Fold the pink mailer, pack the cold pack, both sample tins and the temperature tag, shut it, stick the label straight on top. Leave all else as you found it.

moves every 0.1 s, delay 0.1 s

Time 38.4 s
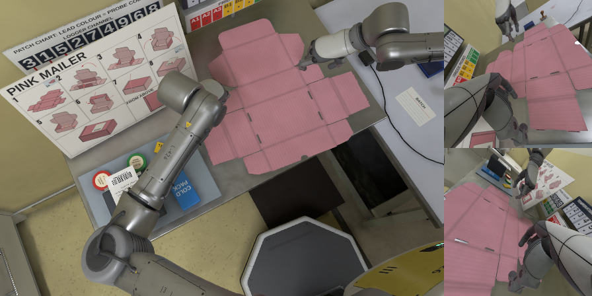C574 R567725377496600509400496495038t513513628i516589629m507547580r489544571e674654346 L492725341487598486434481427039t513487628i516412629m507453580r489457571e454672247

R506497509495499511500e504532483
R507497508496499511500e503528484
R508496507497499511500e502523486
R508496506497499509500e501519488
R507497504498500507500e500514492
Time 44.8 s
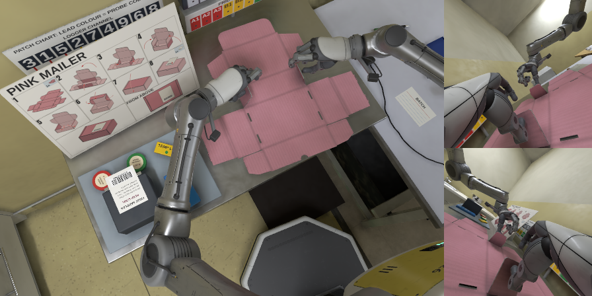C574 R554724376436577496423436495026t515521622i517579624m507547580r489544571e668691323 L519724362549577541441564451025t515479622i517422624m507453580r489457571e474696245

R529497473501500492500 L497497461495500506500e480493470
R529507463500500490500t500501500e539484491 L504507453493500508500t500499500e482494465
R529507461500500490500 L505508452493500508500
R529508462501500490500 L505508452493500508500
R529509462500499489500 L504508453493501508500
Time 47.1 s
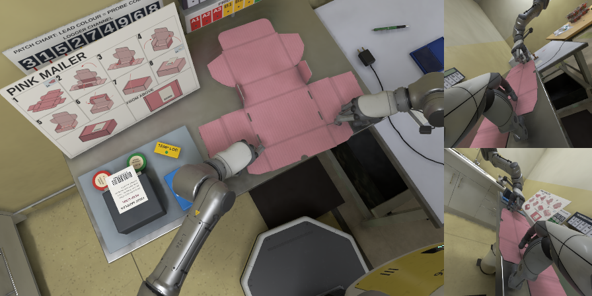C574 R589740339469595498405469494022t515524622i517579624m507547580r489544571e705679307 L519740312524595520427531439022t515476621i517422624m507453580r489457571e461689206

Rt499496502 Lt499505502
hold
Lt499506502
R499504499t499495502 L502503500
R496503498 L505503501t499507503
R493503497t499494502 L508502502
R491502496 L510502503
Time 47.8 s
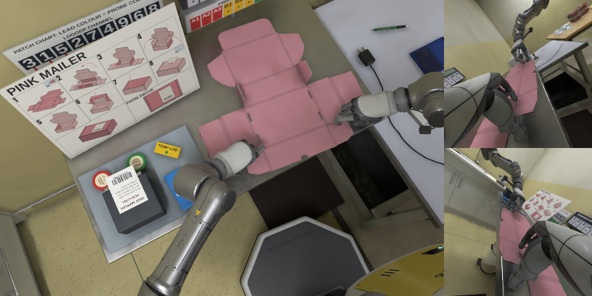C574 R589740339470595498405470494024t515523622i517579624m507547580r489544571e704679308 L519740312523595519427530439024t515478622i517422624m507453580r489457571e461690206

R490502496 L510502503
Rt500501502 L507503502t500500501
R497502497 L504502500t500499501
R498495497500500503500t500502501 L503495499502500498500
R498488497500500505500t500503501 L504487499503500496500t500498501
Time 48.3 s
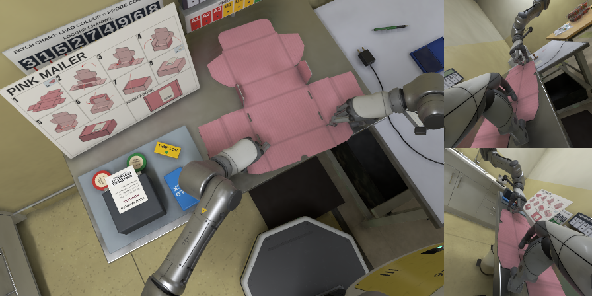C574 R586739338470595498405470494028t514519623i517579624m507547580r489544571e702681308 L522739313523595519426530439028t514482623i517422624m507453580r489457571e463691208

R497481497500500508500t501504500 L505481500505500494500t501496500e500499494
R496479496499500510500t501507499 L506479500507500492500t501493499
R493481495499500512500t502509498 L508481501508500490500t502491498
R491483494499500513500t502511498 L510483502508500490500t502488498
R488487494499501513500t502513498 L513487503507499490500t502486498
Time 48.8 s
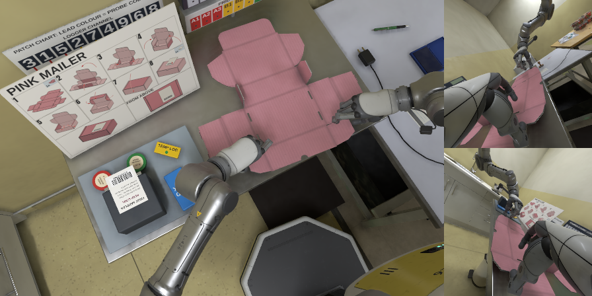C574 R584732338458591497409458494032t514515624i517579624m507547580r489544571e705678307 L524731314532591527430542443033t514486624i517422624m507453580r489457571e462690205

R486491493498500513500t502513498 L515492504508500490500t502487499
R482498491498500514500t502512499 L517499505509500488500t502488500
R480501492499500515500t501505500 L517502507509500488500t501494500
R480500491499500510500t499497501 L520500507506500492500t500502500
R478500489t499495501 L524500506t499506501
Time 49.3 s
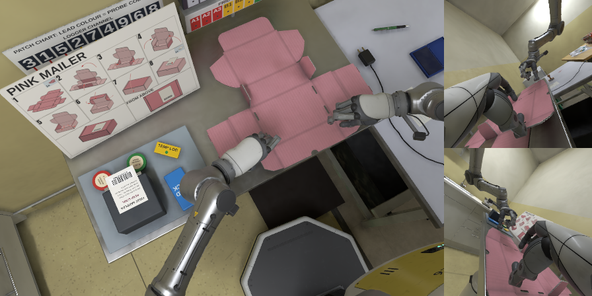C574 R576728335439579496421439495018t516528621i517579624m507547580r489544571e704683304 L532728317547579539439562450017t516470622i517422624m507453580r489457571e465694204

R477505489 L524505507t499506501
R479511490 L522511508
R483517492t500499500 L517517507t500502500
R487519494 L513519504
R493513496 L507514501
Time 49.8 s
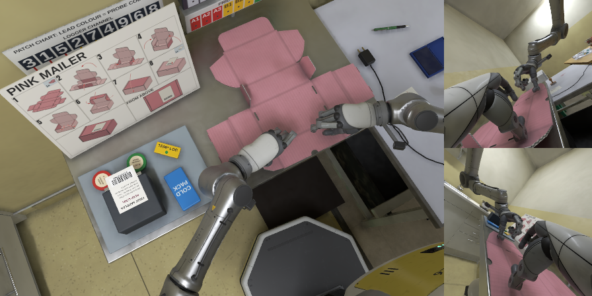C574 R566732330436577495423436495023t515523622i517579624m507547580r489544571e696690304 L543732321550577541441564451023t515476622i517422624m507453580r489457571e472700209

R499503498 L502503499
R508488502 L494489496
R514476505 L487476494t500501500
R517468506 L483468492
R517467505e519477507 L484467492
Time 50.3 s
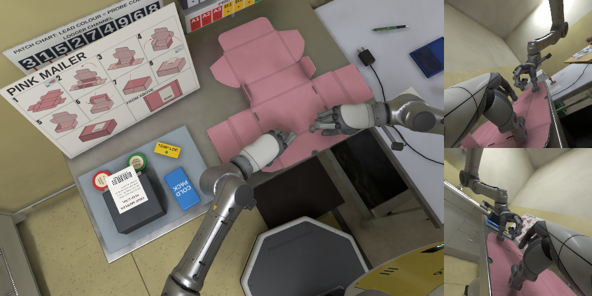C574 R567730331436577495423436495023t515523622i517579624m507547580r489544571e697689304 L542731321549577541441564451023t515477622i517422624m507453580r489457571e471699208

R517466505e518476507 L484467492
R515470505e516479506 L485469493
R510481503 L490480495
R503492500
R500498499
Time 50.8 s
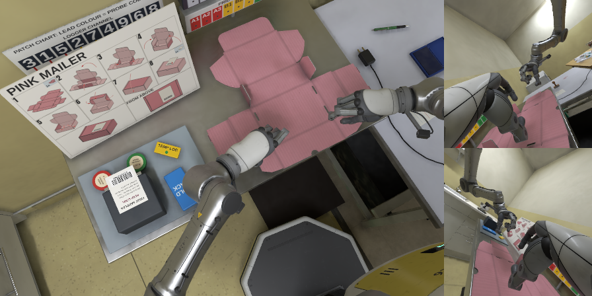C574 R574716333436577495423436495023t515523622i517579624m507547580r489544571e705679307 L534716317549577541441564451024t515477622i517422624m507453580r489457571e463692204

hold
hold
hold
R499506501500504494500t499496500i499503500 L497507496496498504500
R497512502499507487500t498493503i499507503 L493514494492497509500
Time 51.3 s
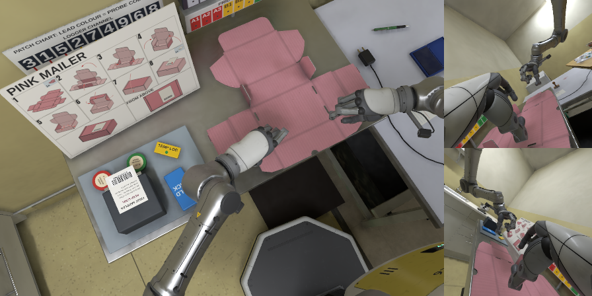C574 R574716333436577495423436495023t515523622i517579624m507547580r489544571e705678307 L534716317550577541441564451024t515477622i517422624m507453580r489457571e463692204

R495513502498508484500t498491505i499509506 L491517492490497512500
R496515503498509484500t498492505 L491518492490496512500
R496515504499510484500t499496502 L491521492490496511500
R497516504499510484500t500497501 L492525493491497511500
R496515504499510483500 L494530495494498508500
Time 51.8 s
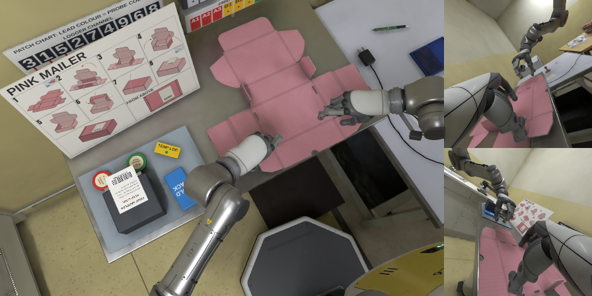C574 R573724335458591499410458508039t513513627i516588629m507547580r489544571e698689303 L529725314533590529435544438024t515477622i517422624m507453580r489457571e465693203

R496516504498509483500t500501500 L497532497496498504500
R496516504498509483500t500501500 L499526498
R496516505499509483500 L500516498500500501500
R496515504499509483500 L500507498
R496515504499509485500
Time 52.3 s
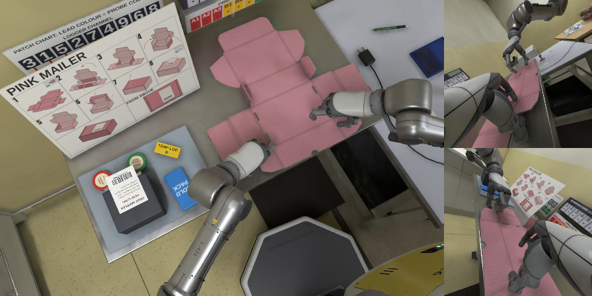C574 R573733338486599501404486524039t513513628i516588630m507547580r489544571e685699303 L527739312525594524433535434024t515477622i517422624m507453580r489457571e468696203

R498513502499505490500
R500512500500502496500
R501511499
R501510498 L502499500
R501507499 L507499503
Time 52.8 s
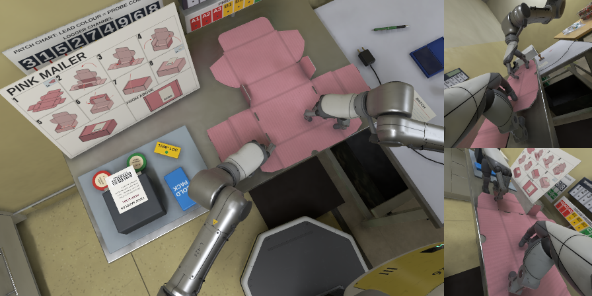C574 R572740340500600500405500532038t513513628i516588629m507547580r489544571e678702304 L527740312525594524433535435024t515477622i517422624m507453580r489457571e468696203

Ri501501500 L512499506
L513494506503500497500
Ri501501501 L510487505506500494500
Rt500501501 L509484503507500493500e503502495
L509484503508500492500
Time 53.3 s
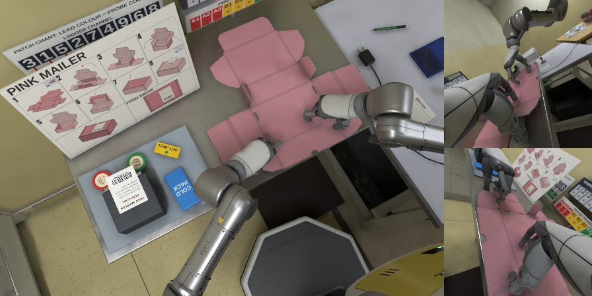C574 R572740340500600500405500533039t513512627i516588629m507547580r489544571e677702304 L532737314529592528434540436024t515477622i517422624m507453580r489457571e470698204

L510486504508500492500
Ri501502501 L510487504508500491500
Rt500502501 L513487505509500490500t500499500
L516488506509500490500
L520493509506500494500
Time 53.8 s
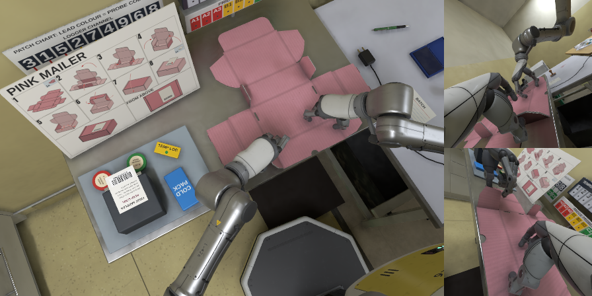C574 R572740340500600500406500533039t513512628i516588629m507547580r489544571e677702304 L537729317542581540442558443025t515478622i517422624m507453580r489457571e471698202

Ri500503501 L523498511t500498500
Rt500502501 L524504511501500499500
L522511510
L517518508
Ri501503501 L512520506
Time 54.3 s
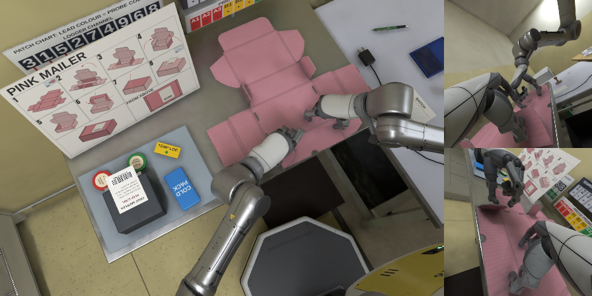C574 R572740340500600500405500533039t513513628i516588629m507547580r489544571e677702304 L548730322547576545445565447024t515477622i517422624m507453580r489457571e478704207

L507514503
Rt500502501 L502503500
L495489496t500500499
Ri500504502 L488477494
Rt500503501 L484469492e490492489
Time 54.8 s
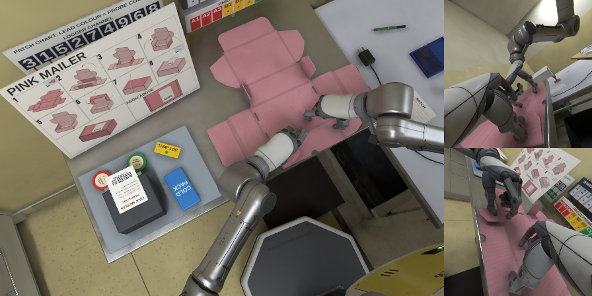C574 R572740340500600500406500533038t513513628i516588629m507547580r489544571e677702304 L551733323546577545445564447022t515476622i517422624m507453580r489457571e480706208

L483467492t500501500
L484467492
L485470492
Ri501504500 L490481495t500500501
hold
